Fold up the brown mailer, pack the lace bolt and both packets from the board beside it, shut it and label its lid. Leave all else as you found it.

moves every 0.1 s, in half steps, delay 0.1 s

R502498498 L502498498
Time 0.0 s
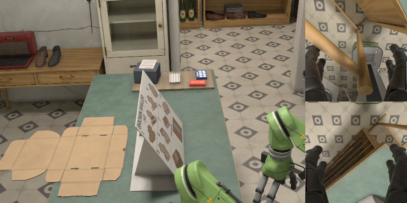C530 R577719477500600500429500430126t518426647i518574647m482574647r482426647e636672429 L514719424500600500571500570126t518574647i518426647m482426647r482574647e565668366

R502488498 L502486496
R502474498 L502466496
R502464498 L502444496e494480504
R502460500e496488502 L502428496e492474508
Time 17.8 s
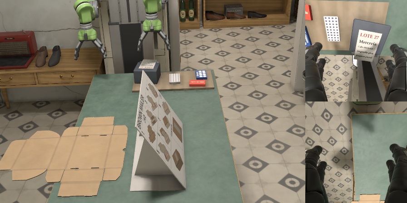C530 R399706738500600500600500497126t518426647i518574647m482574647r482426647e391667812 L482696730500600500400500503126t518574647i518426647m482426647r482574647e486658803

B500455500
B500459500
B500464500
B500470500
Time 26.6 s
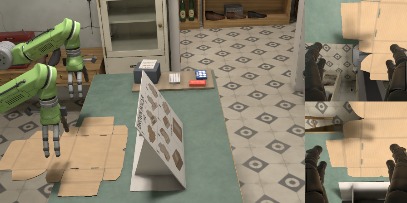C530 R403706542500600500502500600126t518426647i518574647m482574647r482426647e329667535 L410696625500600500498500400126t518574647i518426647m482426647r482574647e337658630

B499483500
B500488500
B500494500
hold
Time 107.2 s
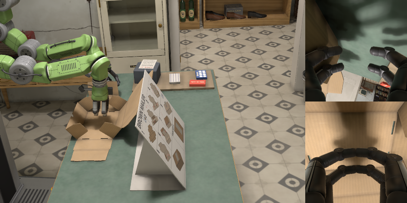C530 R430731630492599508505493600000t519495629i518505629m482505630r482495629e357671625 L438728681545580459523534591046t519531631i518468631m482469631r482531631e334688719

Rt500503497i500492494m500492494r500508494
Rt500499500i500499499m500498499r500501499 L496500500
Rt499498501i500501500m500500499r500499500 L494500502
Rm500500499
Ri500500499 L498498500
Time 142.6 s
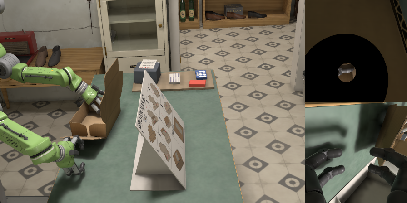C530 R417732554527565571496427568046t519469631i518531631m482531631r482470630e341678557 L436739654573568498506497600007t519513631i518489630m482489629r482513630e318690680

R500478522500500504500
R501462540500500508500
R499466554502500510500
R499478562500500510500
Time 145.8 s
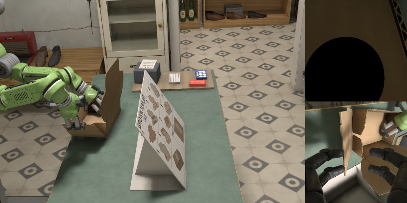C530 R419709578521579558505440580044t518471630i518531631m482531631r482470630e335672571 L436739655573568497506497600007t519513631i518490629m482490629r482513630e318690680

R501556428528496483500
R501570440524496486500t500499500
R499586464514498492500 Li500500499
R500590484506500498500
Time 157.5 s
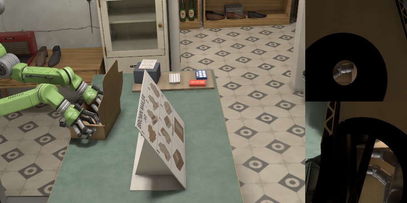C530 R426734599573567484521501598019t519486629i518522630m482514631r482487630e309691584 L436739654573568498506497600007t519513631i518490628m482489629r482512630e318690680

Rt500511493i500479488m500478485r500520486
Ri500482490m500479486r500519487
Rt500508495i500490494m500482489r500517489
Rt500505497i500494497m500485492r500513492
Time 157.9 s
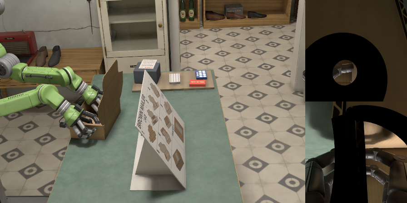C530 R426735599572567484521501598005t519490627i518512625m482511628r482490628e308691584 L436739654573568497506497600007t519513631i518490628m482489629r482512630e318690680

Rt500504497i500496498m500487493r500511493
Rt500503499i500498499m500489495r500510495
Rt499501499i500499500m500491496r500508496
Rt499500500i500501501m500493497r500506497
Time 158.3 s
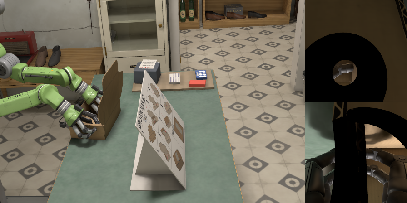C530 R426735599572567484521501598006t519490628i518512626m482511629r482490628e308691584 L436739654573568497506497600007t519513631i518490628m482489629r482512630e318690680

Ri500502500m500494497r500505497
Rt500498501i500505501m500498499r500501499
Ri500504502r500502499
Ri500504502r500502499
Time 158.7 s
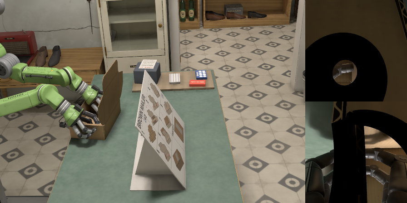C530 R426735599572567484521501598011t518488628i518515627m482511629r482489629e308691584 L436739654573568497506497600007t519513631i518490628m482489629r482512630e318690680

Rt500501499i500499500m500495497r500504498
R500510502498502500500t500499500i500501500m500498498r500502499
R500522502
R500530502498502500500t500501500i500500499m500497498r500504498
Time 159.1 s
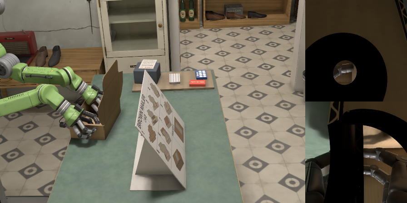C530 R427736599572567483522502598013t518487628i518517628m482511628r482489629e309692584 L436739654573568498506497600007t519513631i518490628m482489629r482512630e318690680

R498532502t500503499i500497499m500494498r500506497
R498538500t500505497i500494497m500492496r500509495
R498544498t500505497i500493497m500491495r500511494
R498544498t500506497i500494497m500490495r500512494
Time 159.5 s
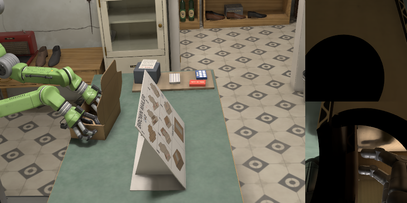C530 R427737599571568483522501598009t518488628i518513626m482510627r482488628e310692584 L436739655573568498506497600007t519514631i518490628m482489629r482512630e318689680

R498544498m500489495
Ri500499500m500490495
Rm500491496r500511495
Rt500504498m500492497r500509496 Lt500497499
Rt500502499m500497499r500504499
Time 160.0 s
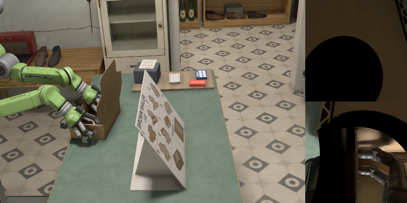C530 R426738600570569483522502598006t518488628i518510625m482510627r482488628e311692584 L436739655573568498506497600008t519514631i518490628m482489629r482513630e318690680

Rt500499500i500500499m500501500r500501500
Rt500499500i500501500r500499500
hold
hold
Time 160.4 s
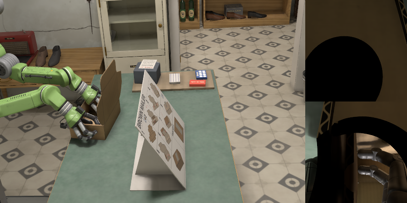C530 R426738600569571485521501598009t518486629i518511625m482510627r482486629e311691585 L436739655573568498506497600008t519514631i518490628m482489629r482513630e318690680

Ri500499500
Rr500502499
hold
R500536494t501500502i500505506m500502503r500498502 Lt500496498i500501500m500504497
R498520494496504488500i500501506m500499503 L500508502t500493497i500505498m500509495r500495498
R494502494 L498502502t500489494i500510494m500514491r500490494
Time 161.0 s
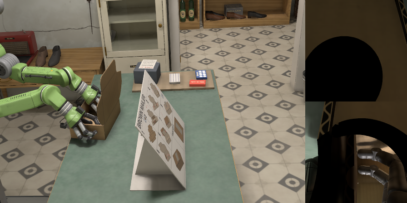C530 R426738600569571485520501598011t518485630i518512628m482512629r482485630e311691584 L436739655573568498506497600007t519514631i518491628m482489629r482513630e318690680

R496496494496504486500t500502499i500499500m500499499r500502499 Li500510494m500515490r500489494
Rt500509495i500491494m500490494r500512494 L498500502i500509495r500490495
R494492498t500514492i500484489m500483488r500519489e488502496 L498492502m500513492r500492496e496508502
R494484498t500513492i500483488m500482487r500518489 L498484502t500491495i500508496
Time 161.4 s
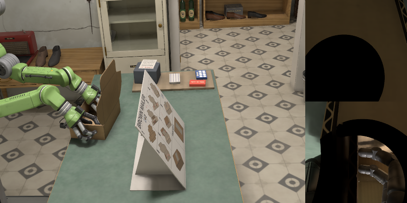C530 R426737600570569484522501598005t519488629i518509629m482510629r482488628e309692584 L436739655574568498506497600005t519513631i518492628m482489629r482511630e317690681

R498470500t500511494i500485491m500483489r500515492 L500470502m500512492r500493496
R498460500t500510494i500487492m500485491r500513493 L500460502i500507496m500512493r500494497
R496470498t499509495i500488493m500486492r500512494 L500468500t499492495m500511493
Rt499507496i500490494m500488493r500510495 Li500506496m500511494r500495498
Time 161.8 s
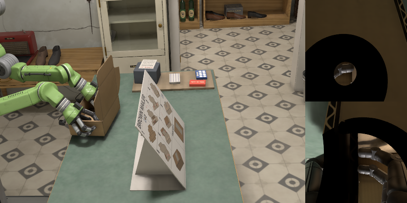C530 R426731600572567483522501598005t519489630i518510629m482510629r482489629e308690584 L436732655575567497506497600005t519513631i518491628m482489629r482511630e316689681

Ri500491495m500489494r500509496 Lt500492496
R498500500t500506496i500492495m500490494r500508496
Rt500505497i500493496m500491495r500506497 Lm500510494r500496498
R498500500m500492495 B500504498
Rt500504497i500494496 Lt500493496i500505497 B501512493
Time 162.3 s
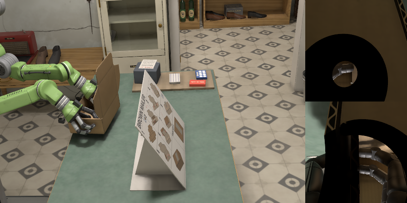C530 R426730599572567483522501598005t518489630i518510629m482510630r482489629e308690584 L436732655575567497506497600005t519513632i518491629m482489629r482511630e316689681

Ri500494497r500505497 B501522488
L498500508 B501532483
Lr500497499 B502541478
B503549474
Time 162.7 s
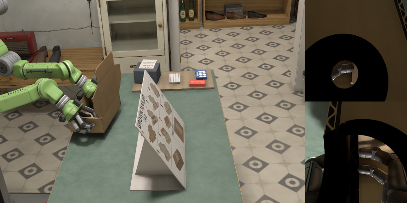C530 R425730604571567480526501597005t518489630i518510629m482510629r482489629e307690596 L438732659574567494511497599005t519513632i518491629m482489629r482511630e320689693

Lm500509495 B504554471
Rt501505497i500493496m500491495r500506497 B504558468
B504561467
B504562466
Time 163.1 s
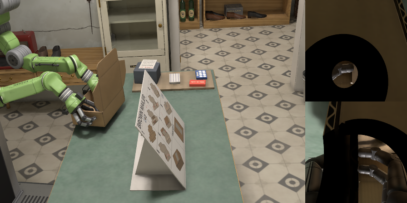C530 R425730616569567474535501594005t518489630i518510629m482510629r482489629e307690620 L443732670574567487519497598005t519513632i518491629m482489629r482511630e329689715

B504561467
B504558468
B503554470
B503548473
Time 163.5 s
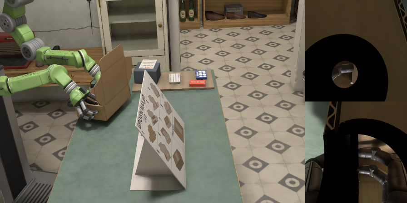C530 R427730630566567467544501590005t519489630i518510629m482510629r482489629e309690643 L449732681572567480529498596005t519513632i518491629m482489629r482511630e340689736

B502541478
B502533483
B501524487
B501514492
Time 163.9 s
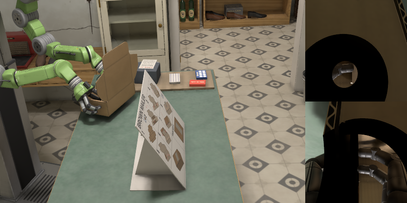C530 R428730638564567463549501587005t519489630i518510629m482510629r482489629e311690657 L454732687570567475535498594005t519513632i518491629m482489629r482511630e347689748

hold
hold
hold
hold
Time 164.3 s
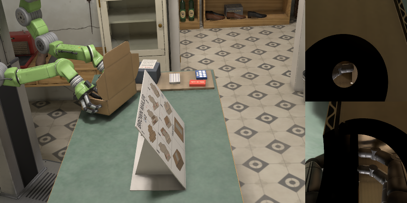C530 R428730638564567462550501586005t519489630i518510629m482510629r482489629e311690658 L455732687570567475536497593005t519513632i518491629m482489629r482511630e348689749

hold
hold
R500514506 L504516506
R500530504 L508530506
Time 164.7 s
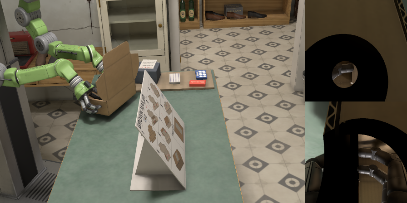C530 R428730638564567462550501587005t519489630i518510629m482510629r482489629e311691658 L455732688570567475536497593005t519513632i518491629m482489629r482511630e348690748

R500530502 L506530504
R498522500 L502522502
R496516498 L500514502t500492495i500506496
R496508498 L500510502
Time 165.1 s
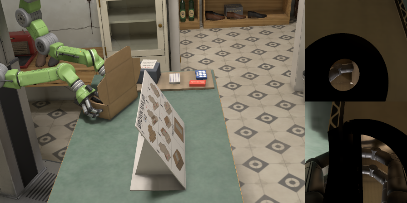C530 R429737639564567462550501586005t519489630i518510629m482510630r482489629e312692658 L456738688570567475536497593005t519513632i518491628m482488629r482511630e349691748

R496508500498500500500
L500508502498498500500m500511494
Lt500492495i500507496
Lm500512494r500496499
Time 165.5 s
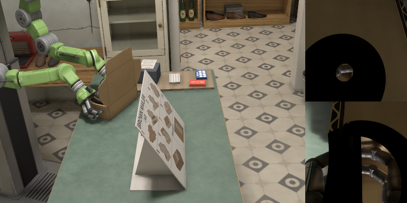C530 R429737639563568462550502586005t519489630i518510629m482510630r482488629e313692658 L456739688569568475537498593005t519513631i518491628m482488629r482511630e350691748

Rt500504498i500495498m500493496r500505498 Lt500494496i500505497m500509495r500497499
Rt500501499i500498499m500498499r500502499 Lt500498499i500502499m500503499r500499500
Rt500499500i500501500m500501500r500499500 Lt500501500i500499500m500499500r500501500
Rt500499500i500501500m500501500r500499500 Lt500501500r500502500
Rt500498500i500502500m500502500r500498500 Lt500502500i500498500m500498500r500502500
Rt500497500i500502500m500502500r500498500 Lt500503500i500497500m500498500r500503500
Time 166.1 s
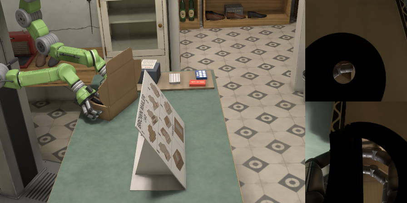C530 R429737639562568462550502586008t519488630i518512630m482511630r482487629e313692658 L456739688569568475536498593008t519514632i518490628m482487629r482512630e350691748

Rt500494500i500506500m500507500r500494500 Lt500506500i500493501m500494500r500506500
Rt500490500i500511500m500512500r500489500 Lt500510500i500488502m500489501r500511500
Rt500488501i500514501m500514500r500487501 Lt500511500i500486502m500487501r500513500
Rr500491501 Li500489501m500491501
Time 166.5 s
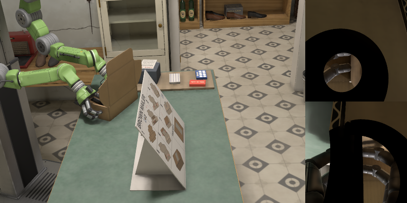C530 R429737639563568462550502586025t519479630i518520630m482520630r482479630e313692658 L456739688569568475536498593026t519523632i518481630m482479630r482521631e350691747

hold
Lt500501499i500497500
hold
hold
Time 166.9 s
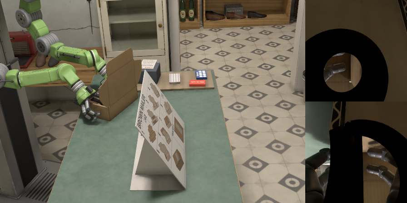C530 R429737639563568462550502586039t519472631i518528631m482528630r482472630e313692658 L456739688569568475536498593040t519529631i518472630m482473630r482528631e350691747

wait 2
R496502500 L496500502
R496486500 L498480500498504498500
R496464500 L500454498498512498500
R498430502502498500500 L498422498498520504500
R494412504508498508500 L494408504502522512500
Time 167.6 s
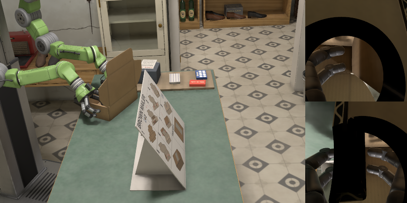C530 R428730639563569463550501587039t519472631i518528631m482528630r482472630e312690658 L456730688566568469543499590040t519529631i518472630m482472630r482528631e349689748

R484412510512500518500 L486414512508516520500
R476428520517502528500 L478432522513506528500
R478448524521506530500 L483448550515498532500
R484466526523512530500 L489462578517492532500
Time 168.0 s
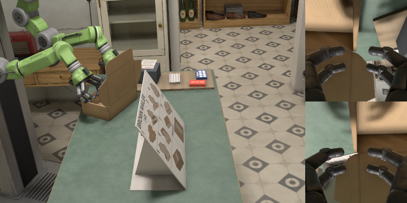C530 R424715643550582471551499586039t519472631i518528631m482528630r482472630e318683658 L452715694551581471548501588040t519529631i518472630m482472630r482528631e354681746

R487476528523516530500 L494472594515490530500
R487478530521518528500 L498476602513490528500
R487480530521518528500 L498478604513490528500
R487480530523516528500e532472501 L498480604515488528500e540478503
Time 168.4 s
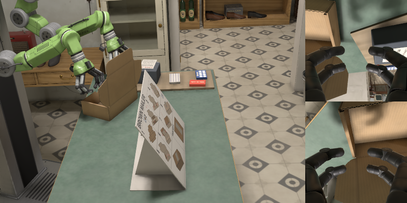C530 R421711649529594480562498578039t519472631i518528631m482528630r482472630e329675659 L452710715535592482542502591040t519529631i518472630m482472630r482528631e359675747

R487480530524516528500e528484501 L498480602515488528500e546484505
R487482530523518530500e532490499 L500480596512490526500e546482507
R489482530523518532500 L499486560510494516500
R491482528521516530500 L498496522
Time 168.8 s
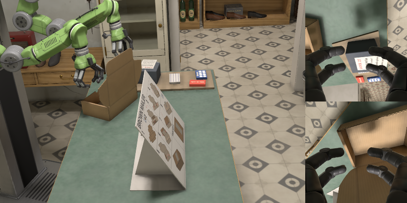C530 R418707657508600494572499570039t519472631i518528631m482528630r482472630e339669659 L451706734520598491535501593040t519529631i518472630m482472630r482528631e367671748

R490488516514510518500
R492494504506504506500
L496496500
hold
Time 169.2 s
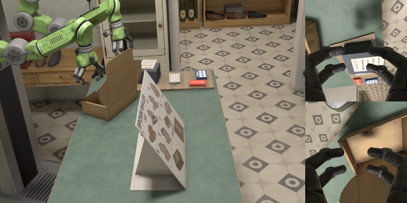C530 R416706659500600500575500566039t519472631i518528631m482528630r482472630e342664658 L451706734520598493535500594040t519529631i518472630m482472630r482528631e367671748

hold
R500500500
Lt500501502i500498502m500498502r500502502
Lt500510510i500488510m500488510r500511510
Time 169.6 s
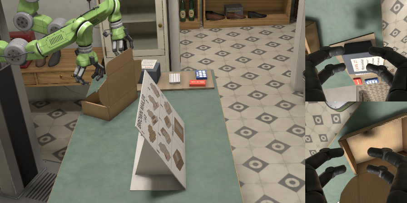C530 R417706659500600500575500566039t519472631i518528631m482528630r482472630e342664658 L451706734519598493535500594041t519529631i518472631m482472631r482528631e367671748

Lt500522515i500472516m500472516r500528516
Lt499537513i500466514m500466514r500534514
Lt499530506i500472506m500472506r500528506
Lt500519500i500482500m500481500r500519500
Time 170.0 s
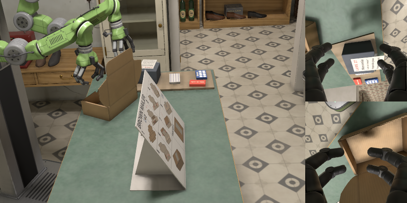C530 R416706659500600500575500566039t519472631i518528631m482528630r482472630e342664658 L451706734520598493535500594113t518565648i518436648m482436648r482564648e367671748

Lt500509499i500490499
hold
hold
Rt499498501i500502502m500502502r500498502
Rt499489509i500512510m500512510r500488510
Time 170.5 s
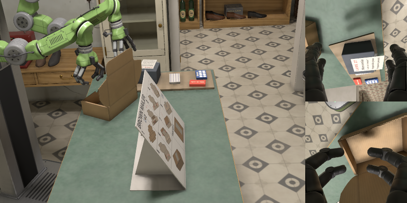C530 R416706659500600500575500566040t519472631i518528631m482528630r482472630e342664658 L451706734520598493535500594126t518574647i518425647m482426647r482574647e367671748

Rt500477515i500528516m500528516r500472516
Rt500463513i500534513m500534513r500466513
Rt500470506i500528506m500528506r500472506
Rt500481501i500518501m500517501r500482501
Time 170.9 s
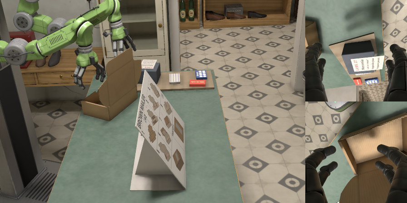C530 R416706659500600500575500566105t518440648i518560647m482560647r482440647e342664658 L451706734520598493535500594126t518574647i518426647m482426647r482574647e367671748

Rt500491498i500510499m500510499r500490499
Rt500496499
Rm500502500
hold
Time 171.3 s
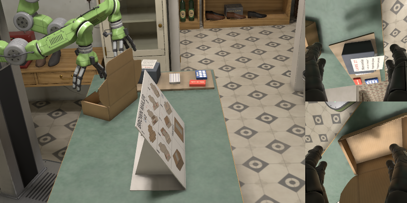C530 R416706659500600500575500566126t518426647i518574647m482574646r482426647e342664658 L451706734520598493535500594126t518574647i518426647m482426647r482574647e367671748

B499501499
B497506496
B494514491
B491523486
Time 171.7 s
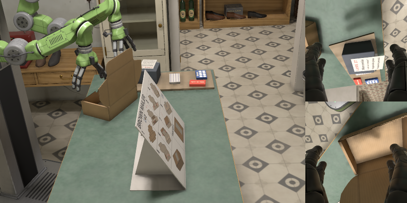C530 R416706659500600500576500566126t518426647i518574647m482574647r482426646e341664661 L451706734519598493536500593126t518574647i518426647m482426647r482574647e367671750

B488530482
B485536478
B483542474
B481548470
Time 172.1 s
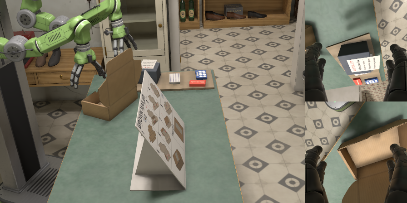C530 R412706668500600500579500561126t518426647i518574647m482574647r482426646e338664676 L452706741519598492541500591126t518574647i518426647m482426647r482574647e369671763

B479552467
B477556465
B476560463
B476562462
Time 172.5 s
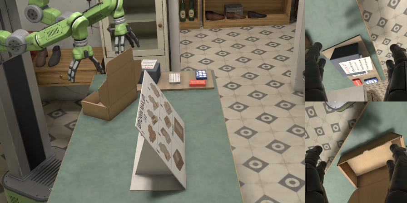C530 R407706683500600500585500553126t518426647i518574647m482574647r482426646e334664699 L454706751518598490550500586126t518574647i518426647m482426647r482574647e374671782

B475563461
B475564461
B475564461
B476561462
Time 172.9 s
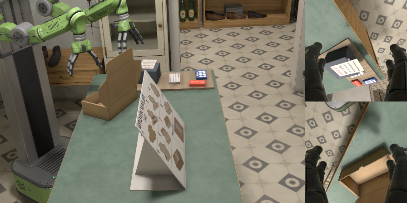C530 R403706702500600500591500542126t518426647i518574647m482574647r482426646e332664726 L458706764517598488560500580126t518574647i518426647m482426647r482574647e383671804

B477558463
B478556465
B479552468
B481547471
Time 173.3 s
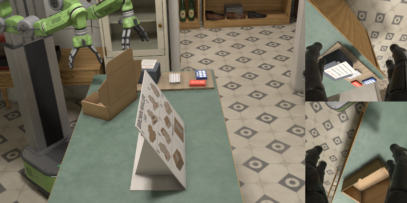C530 R402706719500600500595500532126t518426647i518574647m482574647r482426646e334664750 L463706775515598486569500573126t518574647i518426647m482426647r482574647e392671822

B484541475
B486534479
B488527483
B491520487
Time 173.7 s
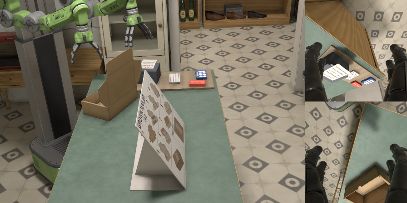C530 R402706731499600500597501525126t518426647i518574647m482574647r482426646e336664765 L468706782514598484574500567126t518574647i518426647m482426647r482574647e399671833

B495513492
B498506496
B501504498
B505508498
